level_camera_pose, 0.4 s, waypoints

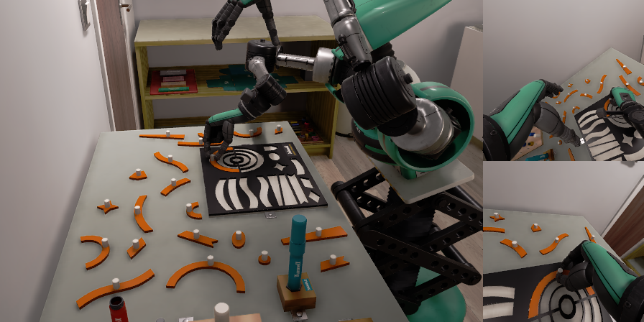R -73 522 985, -24 92 -32, -90 -8 43, 2, tips 15 34 124, 16 58 126, 7 45 64, -10 41 58, -22 41 52. L 12 206 878, 0 100 0, 99 0 14, 96, tips 15 12 123, 21 -106 124, 4 -106 125, -13 -107 122, -28 -104 102. Base. Camera 550, 0 48 88, 100 0 0
R482630496476592468410492543002t500500500i500500500m500500500r500500500l500500500 L503552469500600500599500514096t500500500i500500500m500500500r500500500l500500500 B500500500

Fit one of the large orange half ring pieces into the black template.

R482630496476592468410492543009t500493500i499507500m500499501r501500502l501499501 L503551469
